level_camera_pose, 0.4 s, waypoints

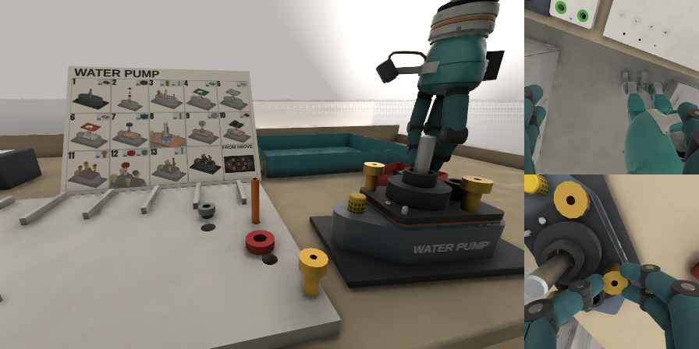R 234 78 303, 0 100 -1, 29 1 96, 14, tips 0 -16 145, 12 16 146, -12 16 146. L -355 -208 -18, 0 100 0, 88 0 48, 126, tips 0 75 145, 12 -74 147, -12 -74 147. Base. Head -29 18. Camera 189, 0 31 95, 100 0 0
R559519326500600499529501596014t500500500i500500500m500500500 L411448246500600500588500548126t500500500i500500500m500500500 B500500500 E500500

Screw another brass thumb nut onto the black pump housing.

R559519326500600500483501599021t500496500i500504500m500504500 L411448245 E501499
